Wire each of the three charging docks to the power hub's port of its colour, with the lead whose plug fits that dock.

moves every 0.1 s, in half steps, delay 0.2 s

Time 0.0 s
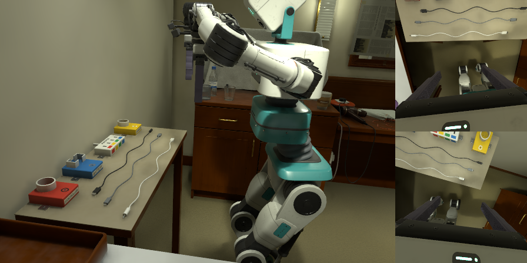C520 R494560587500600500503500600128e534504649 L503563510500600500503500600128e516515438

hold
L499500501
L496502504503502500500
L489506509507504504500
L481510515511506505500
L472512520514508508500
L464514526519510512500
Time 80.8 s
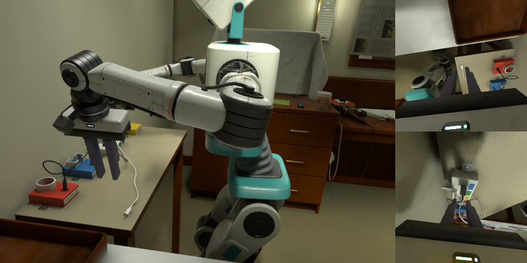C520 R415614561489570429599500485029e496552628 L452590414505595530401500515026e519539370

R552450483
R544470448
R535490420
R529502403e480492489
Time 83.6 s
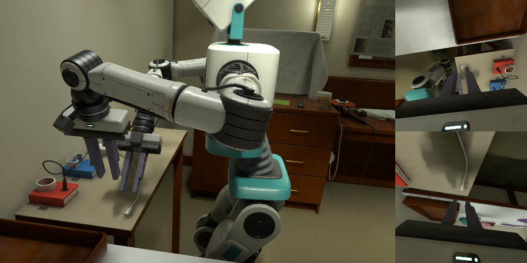C520 R457619439491571430599500486026e465552559 L452590414505595530401500515026e518539370

hold
R499512501
R497528500
R497544500499502501500
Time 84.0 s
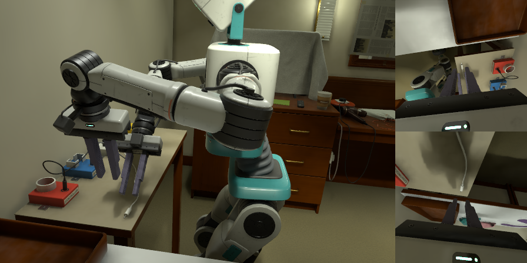C520 R457620439490571430599500486026e465553559 L452590414505595530401500515026e518539370

R497552500499504501500
R497544500e507522493
R497532500
R500520500
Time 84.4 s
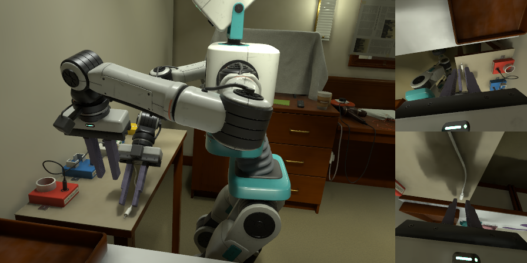C520 R456630439489571430599500484026e467559558 L452590414505595530401500515026e519539370

R500512500
R500506500
hold
hold
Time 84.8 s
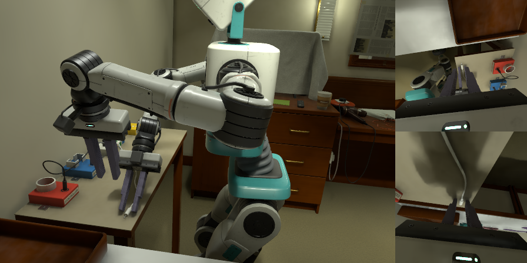C520 R456632439489570430599500484026e467561557 L452590414505595530401500515026e519539370

R500502500500500500474
hold
hold
hold
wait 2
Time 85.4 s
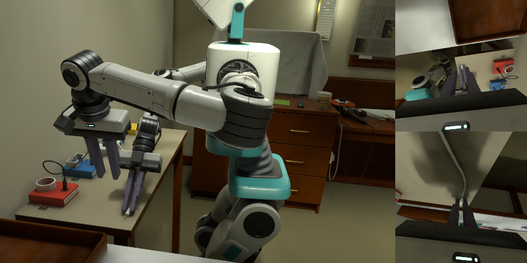C520 R456632439489570430599500485011e467561557 L452590414505595530401500515026e519539370

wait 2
R497494500
R497480503501502499500
R497460514500506494500
R496448530498512490500
R493442551497522480500
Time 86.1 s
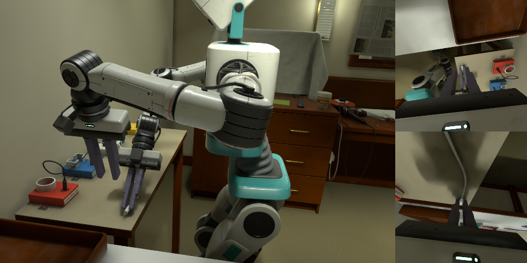C520 R456628440489571430598498482011e467559559 L452591414505595530401500515026e519539370

R489440570495532473500
R486442581495536470500e502482588
R488448585494538469500e508482588
R488460591494540466500e516492590
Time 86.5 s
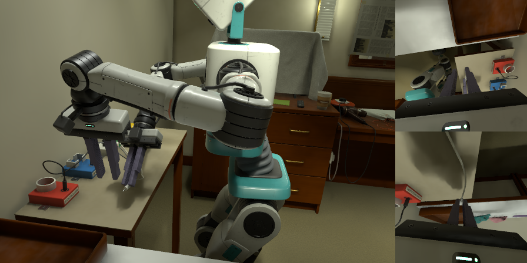C520 R453615455486571431590481461011e466555576 L452590414505595530401500515026e519539370

R488474596494542463500e525500593
R487486601492544462500e533504593
R487492601489546462500e542508592
R487496601489546462500e549506591
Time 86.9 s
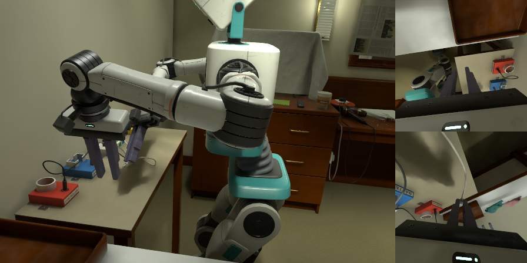C520 R450608476482571432565456438011e471554596 L452590414505595530401500515026e519539370

R485496602492546462500
R485494602491546463500
R488496602488546463500
R487496601488546463500
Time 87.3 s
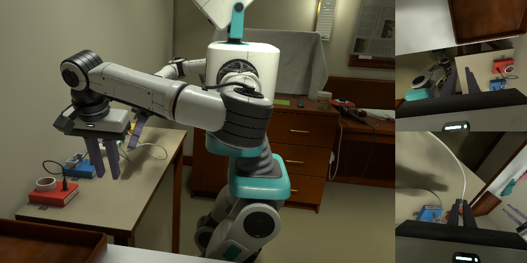C520 R447607499478571433524438426011e484555616 L452590414505595530401500515026e519539370

R487494601488546463500e568484562
R485494602488546463500e569482555
R485494602486546465500e572484549
R485496602486546465500e572484544
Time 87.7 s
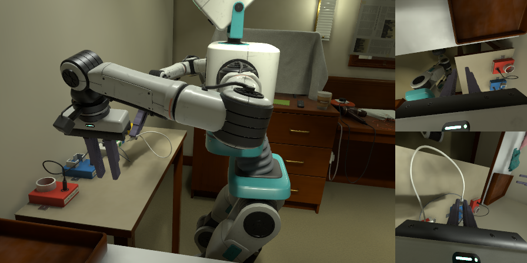C520 R444605522474571435478430432011e500553631 L452590414505595530401500515026e519539370

R485494602486546465500e572486538
R485494602485546464500e566486530
R487496604484546465500e564482525
R485496602484546465500
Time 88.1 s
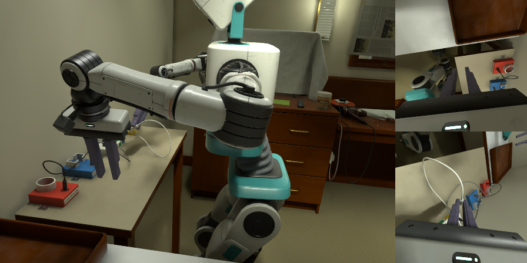C520 R441604545471571436438435455011e516550639 L452590414505595530401500515026e519539370

R487494601484546465500
R487494601482546466500
R487496604484546468500
R487494604482546466500
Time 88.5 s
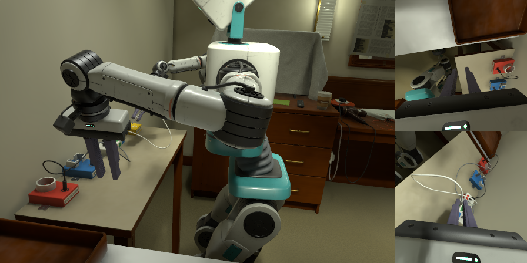C520 R438603568467571438413451491011e528546643 L452591414505595530401500515026e519539370

R485494602481546468500
R484496601481544468500
R485500597482544469500
R485514582484538473500
